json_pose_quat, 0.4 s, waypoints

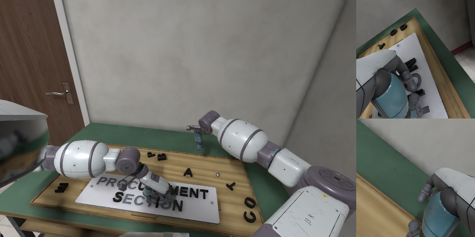R 800 -358 121, 0 0 -100, 100 1 0, 26, tips 24 26 134, 25 91 135, 9 54 93. L 499 -155 21, 0 0 -100, 3 100 0, 0, tips 24 -44 133, 27 -69 135, 9 -55 79. Base. Camera 28 -204 689, 89 -4 -46, -2 -100 5
{"right": {"position": [0.800, -0.358, 0.121], "rotation": [0.000, 0.705, 0.709, -0.001], "gripper": 0.026, "thumb": [0.024, 0.026, 0.134], "index": [0.025, 0.091, 0.135], "middle": [0.009, 0.054, 0.093]}, "left": {"position": [0.499, -0.155, 0.021], "rotation": [0.000, -0.014, -1.000, 0.002], "gripper": 0.000, "thumb": [0.024, -0.044, 0.133], "index": [0.027, -0.069, 0.135], "middle": [0.009, -0.055, 0.079]}, "base": [0.000, 0.000, 0.000]}

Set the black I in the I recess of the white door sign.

{"right": {"position": [0.800, -0.359, 0.121], "gripper": 0.027, "thumb": [0.024, 0.025, 0.134]}, "left": {"position": [0.498, -0.155, 0.031], "rotation": [0.001, -0.012, -1.000, 0.001], "gripper": 0.001, "thumb": [0.024, -0.041, 0.133], "index": [0.027, -0.072, 0.135], "middle": [0.009, -0.055, 0.080]}}
